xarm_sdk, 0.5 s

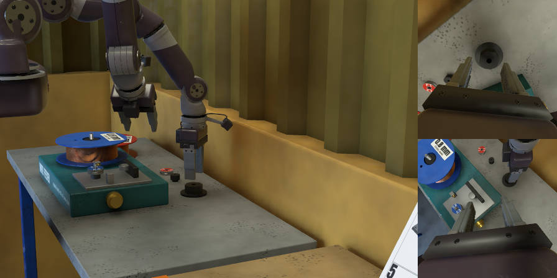R 387 29 217, 34 55 -77, 85 -52 0, 54. L 557 105 61, 0 0 -100, -64 -77 0, 60. Base. Camera -93 -1454 527, 40 89 -22, 91 -41 0
right.set_servo_cartesian([387.0, 29.4, 217.2, -180.0, -40.1, 58.4])
right.set_gripper_position(492)
left.set_servo_cartesian([556.7, 104.9, 60.9, 180.0, 0.2, -39.7])
left.set_gripper_position(541)
base.move(0.0, 0.0, 0.0)

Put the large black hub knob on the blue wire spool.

right.set_servo_cartesian([387.2, 28.7, 217.2, -179.9, -40.1, 58.4])
left.set_servo_cartesian([554.2, 102.6, 35.4, 180.0, 0.0, -39.7])
base.move(0.0, -0.1, 0.0)
